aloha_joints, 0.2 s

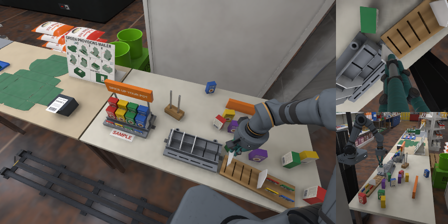R joints 44 -87 20 128 -11 38 26, 384 85 156, 1 -1 -100, 14 -99 1, 9. Torso joints 792. Base. Camera 2 207 817, 50 31 -81, 52 -85 0
[0.761, -1.515, 0.342, 2.227, -0.192, 0.663, 0.457, 0.07, 0.792, 0.000, 0.000, 0.000]

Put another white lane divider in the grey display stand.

[0.636, -1.509, 0.365, 2.129, -0.200, 0.749, 0.503, 0.05, 0.792, 0.000, 0.000, 0.000]
